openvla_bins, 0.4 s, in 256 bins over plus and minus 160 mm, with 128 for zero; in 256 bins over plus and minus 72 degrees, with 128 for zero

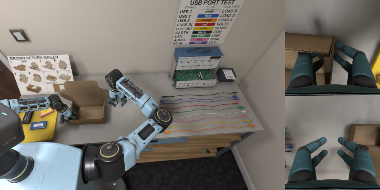R -147 45 936, -3 60 80, -100 5 -7, 26, tips 19 -21 131, 19 21 131, -19 21 131, -19 -21 131. L -497 170 1078, 8 59 80, -99 14 0, 12, tips 19 14 129, 19 -14 129, -19 -16 129, -19 12 129. Base. Camera 1849, 3 -60 -80

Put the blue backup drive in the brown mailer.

128 128 128 128 128 128 59 128 128 128 128 128 128 128 128 128 128 128 128 128 128 128 128 128 128 142 128 142 129 128 114 129 128 115 129 128 144 129 128 128 128
